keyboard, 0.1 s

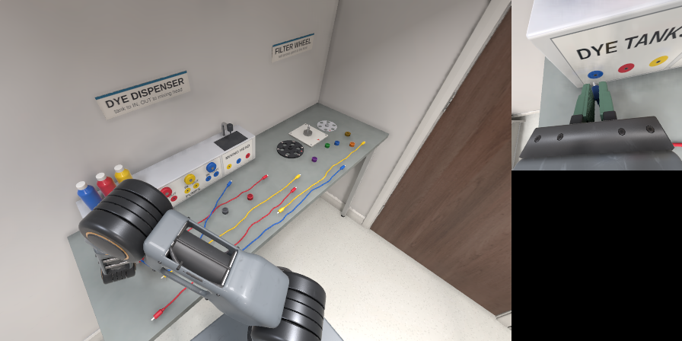R -452 687 383, -53 51 68, 78 -2 62, 12. Base. Camera 747, 0 70 72, 100 0 0

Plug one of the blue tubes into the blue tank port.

> a1 w2 e2 x12
